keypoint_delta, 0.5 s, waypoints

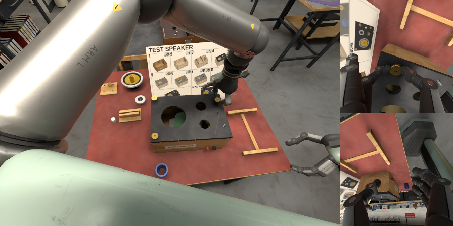R 428 509 147, -57 82 7, -12 0 -99, 70, tips 0 -45 145, 23 44 147, 0 43 147, -23 43 147. L 208 513 389, -1 100 1, 34 1 -94, 19, tips 0 18 143, 23 -88 141, 0 -19 145, -23 -88 141. Base. Camera 1473, 0 85 53, 100 0 0

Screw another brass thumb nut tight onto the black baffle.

R500500500501500505500500496t500500500i500500500m500500500r500501500 L499499501490499514512500484t500463477i500499499m500553458r500499499 B500500500
